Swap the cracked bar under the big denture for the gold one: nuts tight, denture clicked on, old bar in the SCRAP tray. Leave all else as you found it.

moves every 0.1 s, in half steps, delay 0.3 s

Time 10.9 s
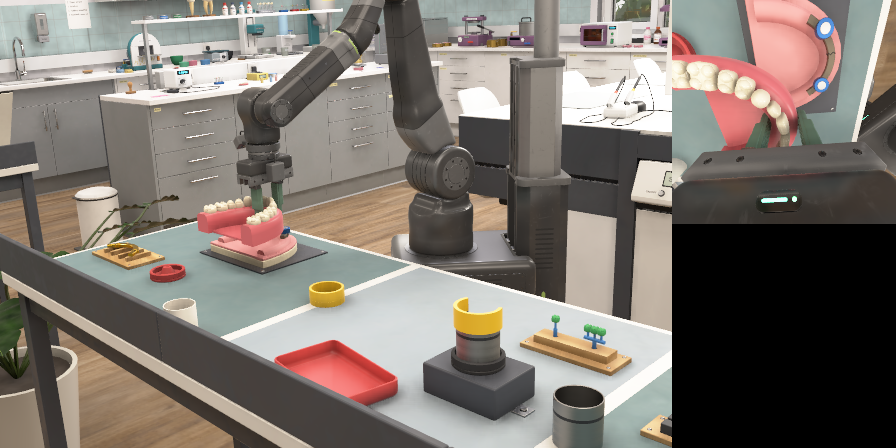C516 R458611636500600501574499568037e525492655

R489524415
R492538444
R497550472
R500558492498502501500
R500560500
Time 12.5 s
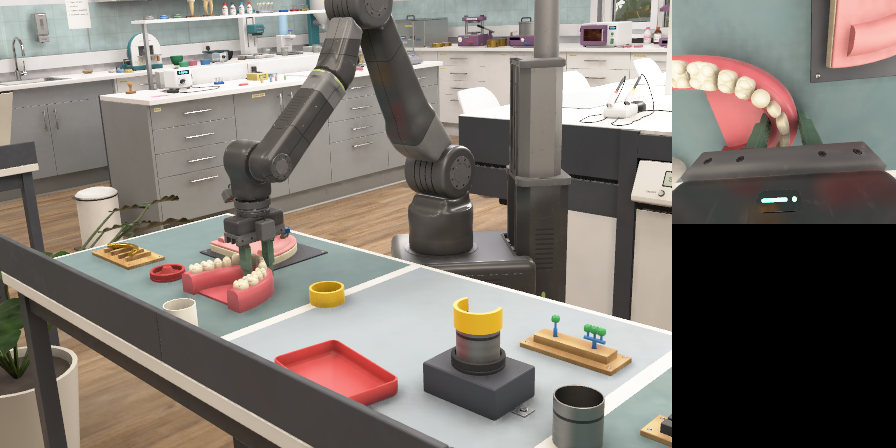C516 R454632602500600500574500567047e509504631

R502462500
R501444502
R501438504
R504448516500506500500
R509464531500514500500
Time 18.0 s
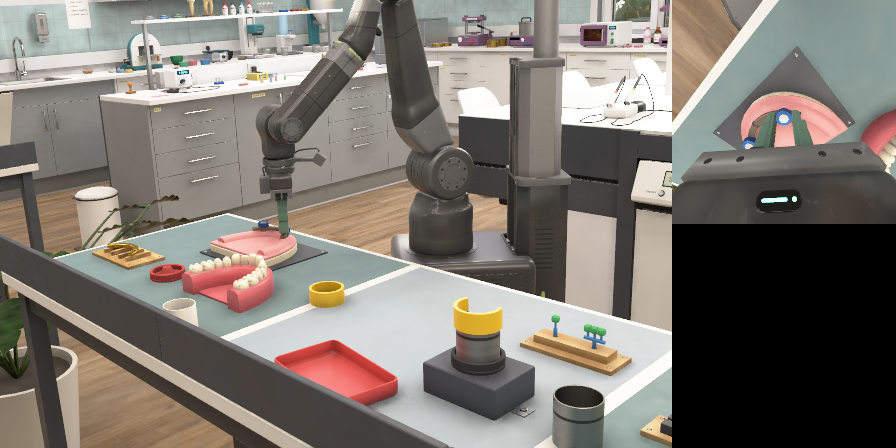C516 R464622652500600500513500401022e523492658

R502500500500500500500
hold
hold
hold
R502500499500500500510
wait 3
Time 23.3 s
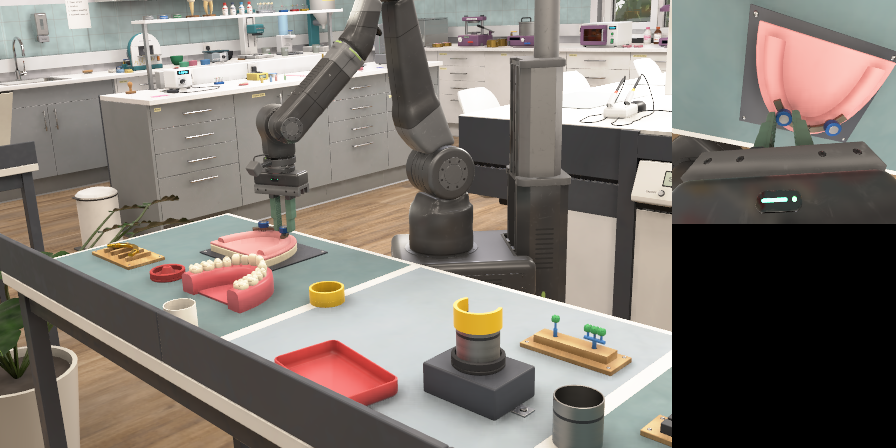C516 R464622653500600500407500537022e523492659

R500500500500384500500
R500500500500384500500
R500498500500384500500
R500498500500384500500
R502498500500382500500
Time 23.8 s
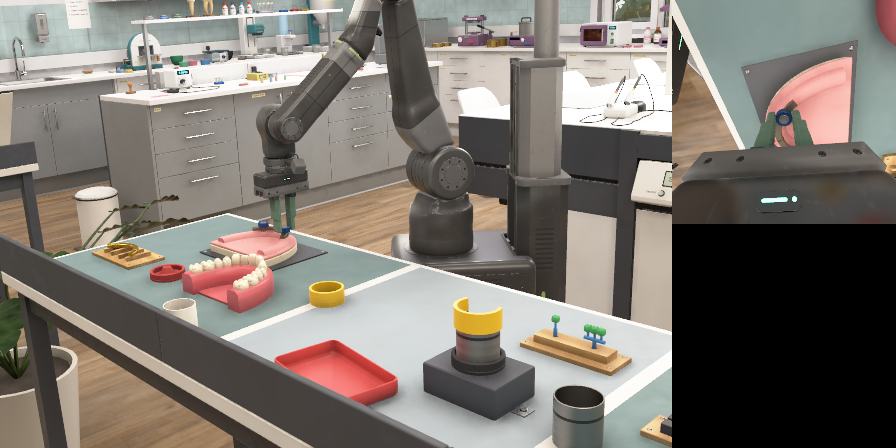C516 R464622653500600500418500442022e523492659

R502498500500402500500
R502498500500448500500
hold
R502500500500498500500
hold
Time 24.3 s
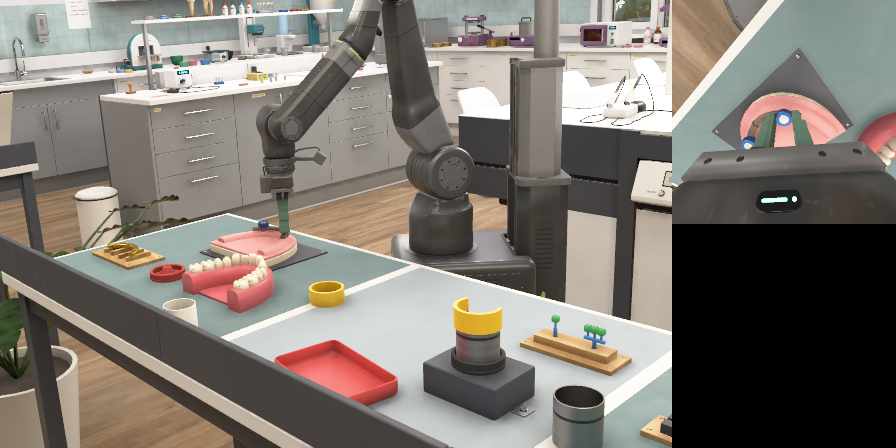C516 R464622653500600500515500401022e523492659

hold
hold
R502500500500500500510
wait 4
R500498500
R500498500500504500500
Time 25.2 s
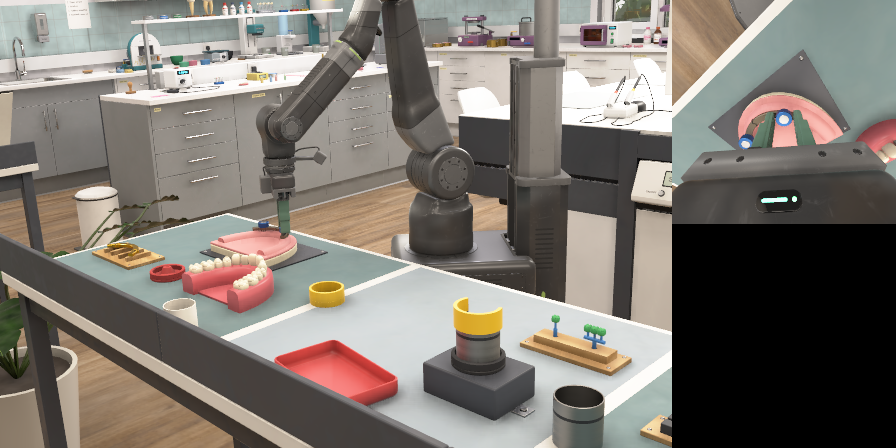C516 R464622653500600500518500402032e523492659

R500498500500540500500
R500500502500586500500
R501500502500610500500
R502500500500616500500
R502498500500616500500
R500498500500616500500
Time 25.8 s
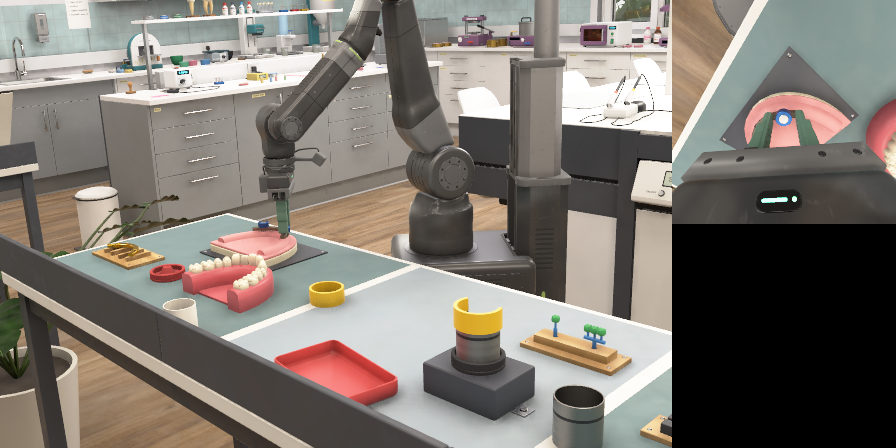C516 R464622653500600500485500401032e523492659

R500500500500618500500
R502500500500616500500
R502500500500616500500
R502500500500616500500
R500500500500616500500
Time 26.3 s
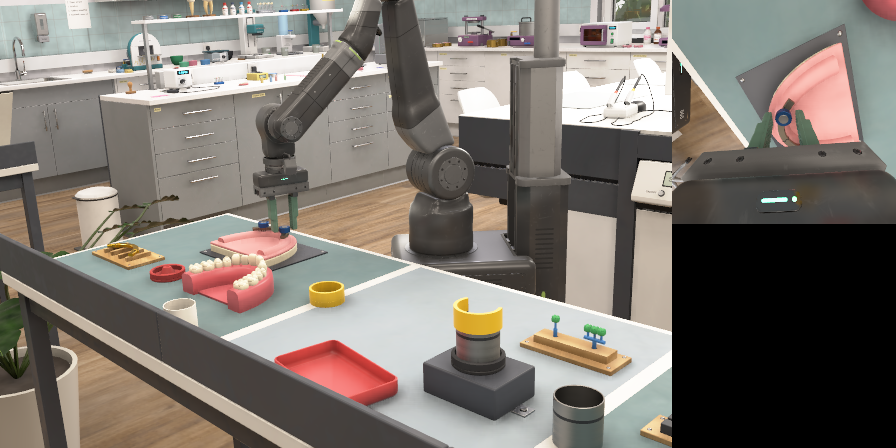C516 R464622653500600500404500470032e523492659

R500498500500616500500
R502498500500616500500
R502500500500616500500
R501500502500616500500
R500498502500616500500
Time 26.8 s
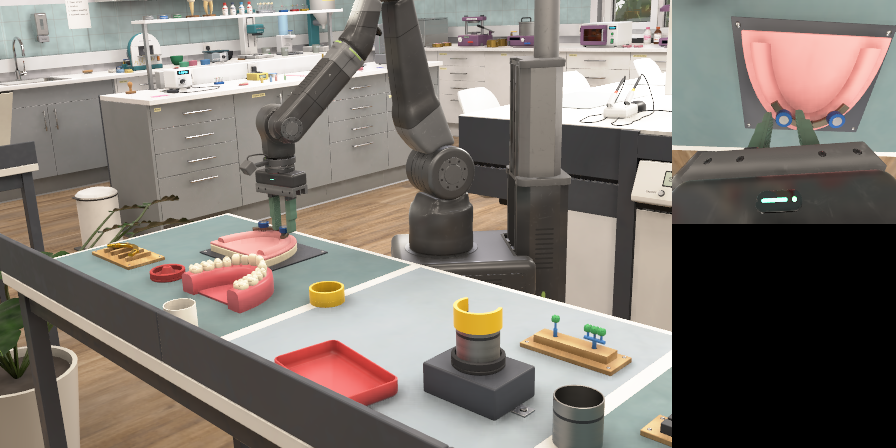C516 R464622652500600500431500573032e523492658

R500498500500618500500
R502500500500618502500
R502500500500616502500
R502500500498616500500
R500500500498616500500
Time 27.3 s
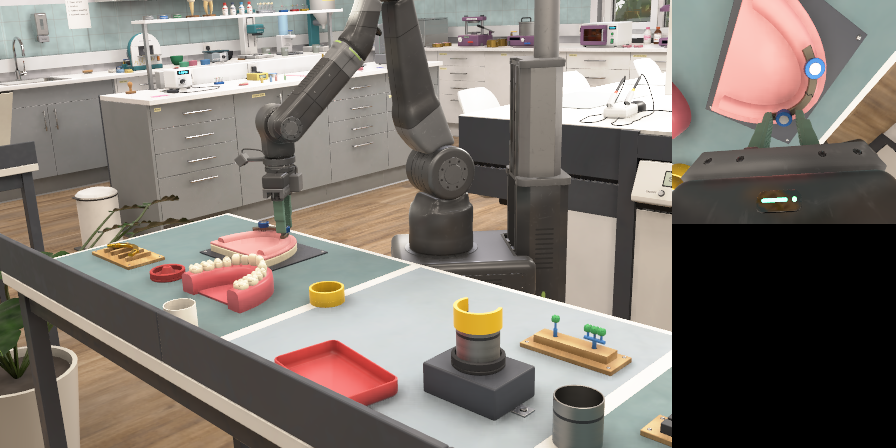C516 R464622653500600500536499593032e523492658

R500498500500612500467
R502498500500576500500
R502500500500530500500
hold
R500500500500496500500
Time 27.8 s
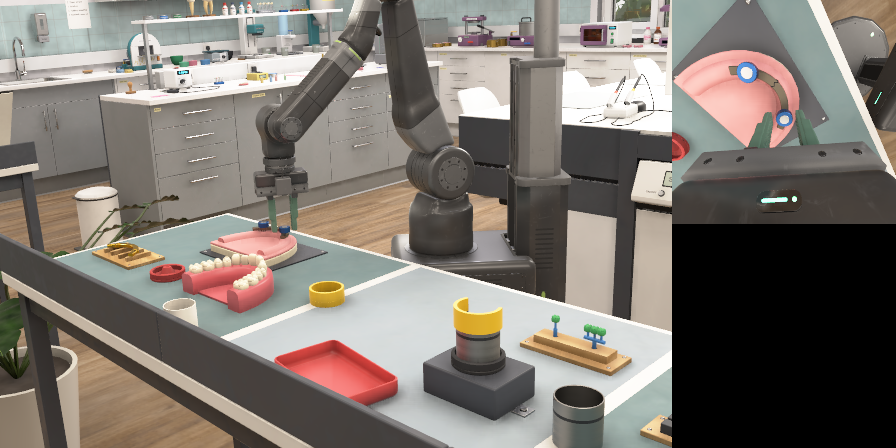C516 R464622652500600500599500510032e523492659

R500500500500458500500
R500500500500412500500
R500500500500390500500
R500500500500384500500
R500500500500384500500
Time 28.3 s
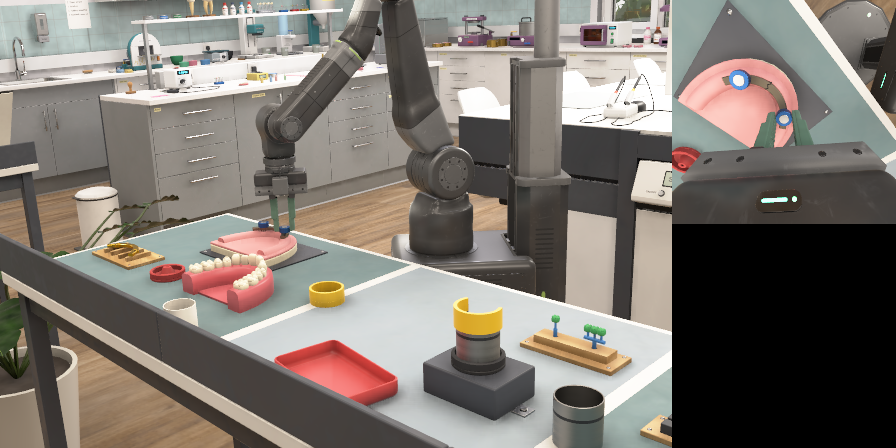C516 R464622652500600500599500510022e523492659

R500500500500384500500
R500500500500384500500
R500500500500384500500
R500500500500384500500
R500500500500384500500
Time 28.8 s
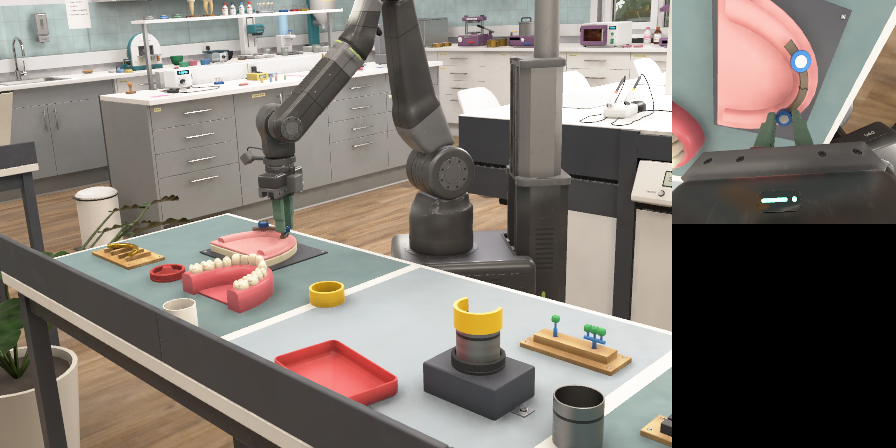C516 R464622653500600500537500593022e523492659

R500500500500384500500
R500500500500384500500
R500500500500382500500
R500500500500382500500
R500500500500384500500
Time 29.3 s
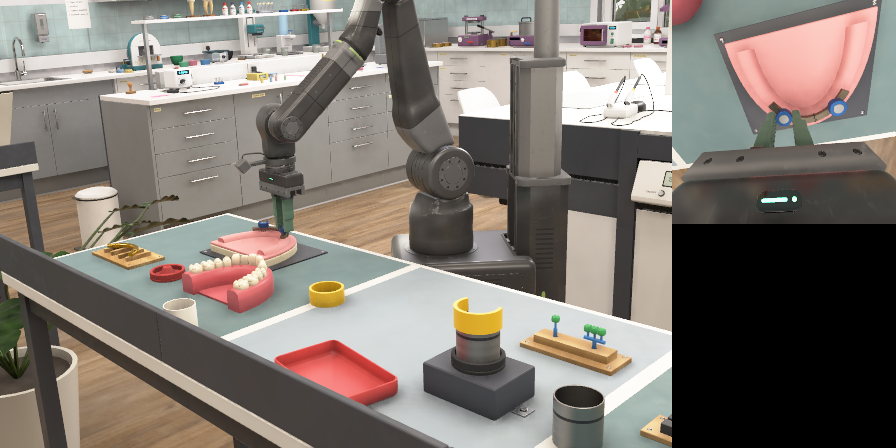C516 R464622653500600500433500574022e523492659

R500500500500384500500
R500500500500384500500
R500500500500384500500
R500500500500384500500
R500500500500384500500
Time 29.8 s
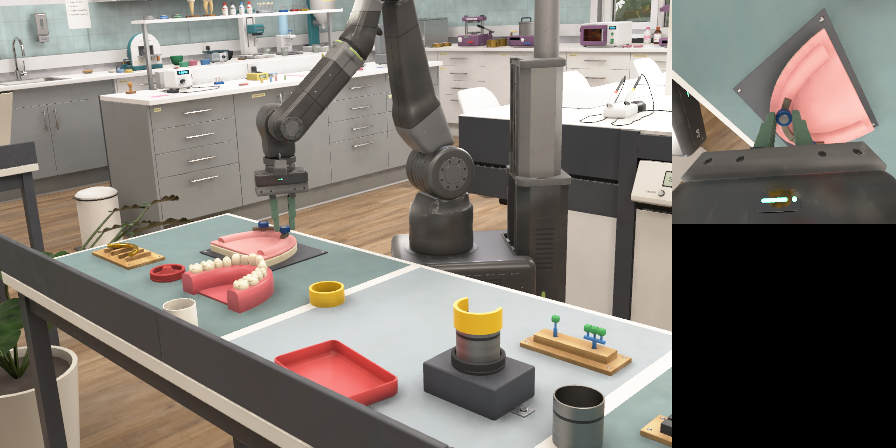C516 R464622653500600500404500472022e523492659

R500500500500384500500
R502500500500386500500
R502500500500424500500
R502500500500470500500
hold
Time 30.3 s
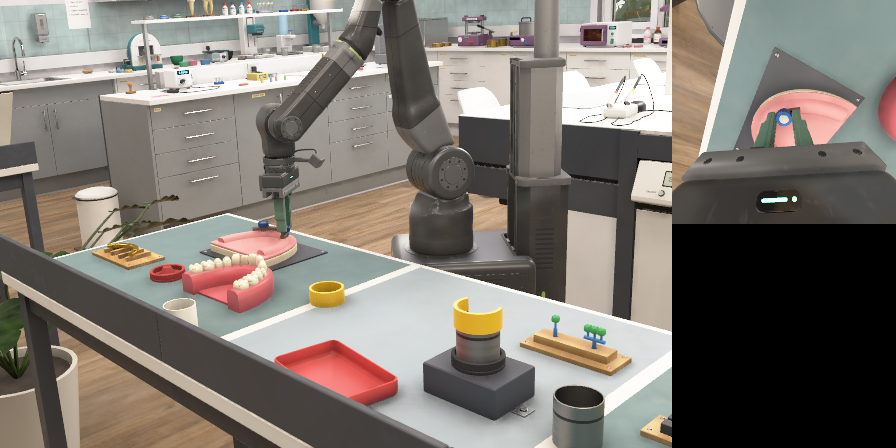C516 R464621653500600500483500401022e523492659

hold
R502500500500500500510
hold
hold
hold
R500498500500504500500
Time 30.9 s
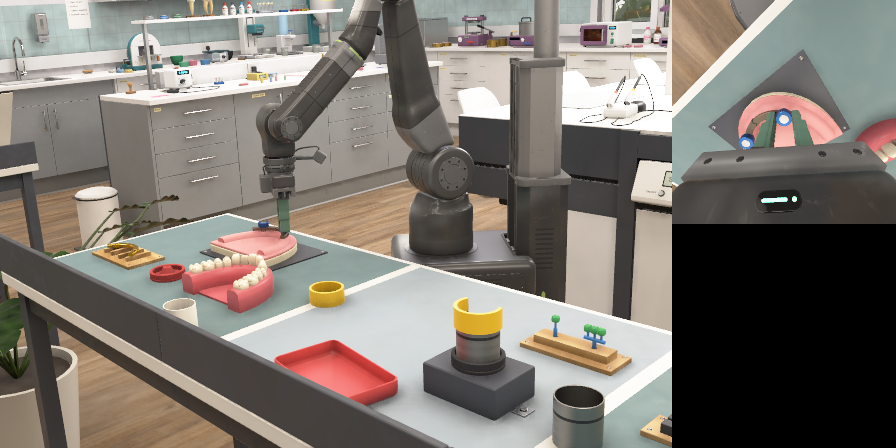C516 R464621653500600500518500402022e523492659

R500498500500540500500
R500500500500588500500
R502500500500610500500
R501500502500616500500
R500498502500616500500
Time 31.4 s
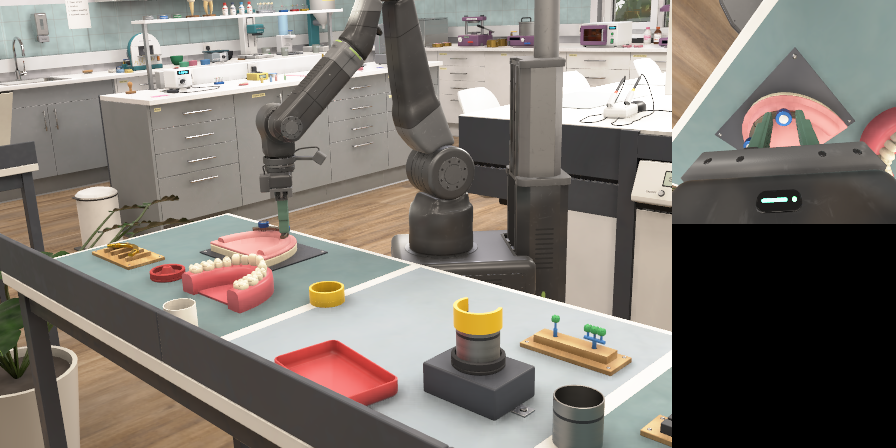C516 R464621652500600500495500400032e523492659

R500498500500616500500
R502500500500616500500
R502500500500616500500
R500500500500616500500
R500500500500616500500
